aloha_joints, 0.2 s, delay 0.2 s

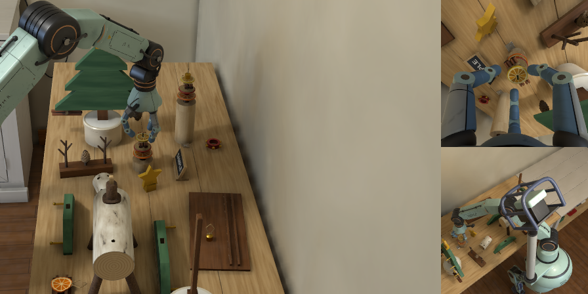R joints -41 37 79 -8 56 -75, 427 381 128, 1 1 -100, -49 87 0, 52, tips 0 -35 147, 30 17 146, -30 17 146. Torso joints 210. Base. Camera 312 -1148 1147, 18 80 -57, 98 -16 8
[-0.710, 0.646, 1.387, -0.139, 0.969, -1.308, 0.37, 0.000, -0.035, 0.147, 0.030, 0.017, 0.146, -0.030, 0.017, 0.146, 0.210, 0.000, 0.000, 0.000]

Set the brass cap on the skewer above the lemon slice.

[-0.583, 0.574, 1.457, -0.124, 0.957, -1.482, 0.37, 0.000, -0.035, 0.147, 0.030, 0.017, 0.146, -0.030, 0.017, 0.147, 0.210, 0.000, 0.000, 0.000]
